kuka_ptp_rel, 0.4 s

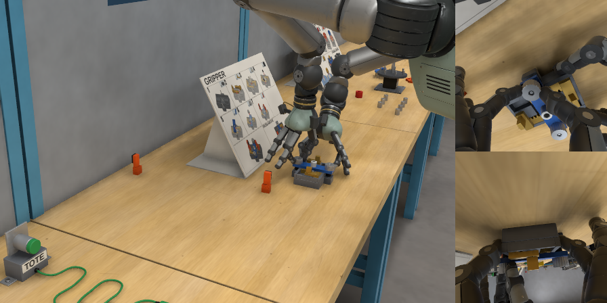R joints 76 12 -108 66 -53 37 -67, 470 60 28, -45 52 -73, -79 -61 5, 65, tips 0 -43 145, 23 80 145, 0 40 146, -23 88 141. L joints 99 24 -126 107 -58 -1 -97, 473 129 58, 1 2 -100, 5 -100 -2, 18, tips 0 19 145, 23 -87 141, 0 -17 147, -23 -86 142. Torso joints 832. Base. Camera -632 969 619, 81 -45 -37, -47 -88 4

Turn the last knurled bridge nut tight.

R: GRIP(50.3)
R: SET_index({index_x 0.0, index_y -1.3, index_z -0.1})
R: SET_ring({ring_x 0.0, ring_y -5.9, ring_z 2.5})
L: PTP_REL {A1 0.67, A2 -0.38, A3 -0.86, A4 0.06, A5 0.82, A6 0.33, A7 -7.81}
L: GRIP(4.1)
L: SET_thumb({thumb_x 0.0, thumb_y 10.1, thumb_z 5.3})
L: SET_index({index_x 0.0, index_y 5.3, index_z 3.2})
L: SET_middle({middle_x 0.0, middle_y -14.5, middle_z 10.0})
